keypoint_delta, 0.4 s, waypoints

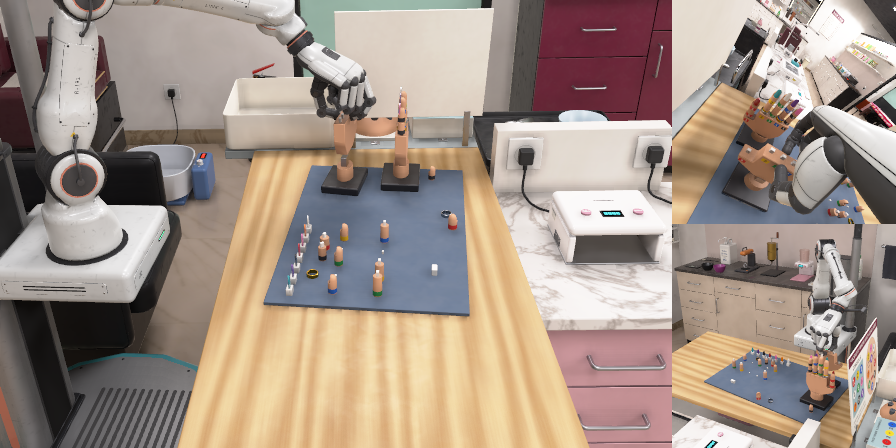R 6 653 1597, 6 100 -1, 95 -6 -29, 10, tips 25 43 155, 26 85 157, 9 64 89, -14 61 79, -31 60 72. Base. Camera 823, -1 50 87, 100 2 0

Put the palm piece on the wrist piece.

R500506501509499494489500500t502517493i502484492m500500500r500500500l501500500 B500500500
